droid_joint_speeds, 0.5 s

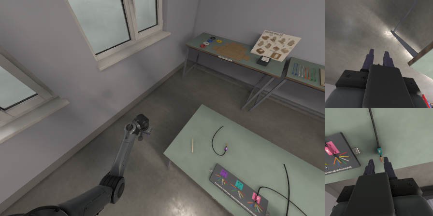R joints 11 11 76 83 -54 -100 3, 248 -645 68, 0 0 -100, -43 -90 0, 30. L joints 13 -2 11 84 -35 -98 26, 499 254 68, 0 0 -100, 1 -100 0, 30. Torso joints 543. Base. Camera 229 25 867, 55 20 -81, 33 -94 0

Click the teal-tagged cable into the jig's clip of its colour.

[0.00, -0.01, 0.00, 0.01, 0.00, 0.00, 0.00, 0.68, 0.00, 0.00, 0.01, 0.00, 0.00, 0.00, 0.00, 0.68, 0.000, 0.000, -0.001, 0.001]
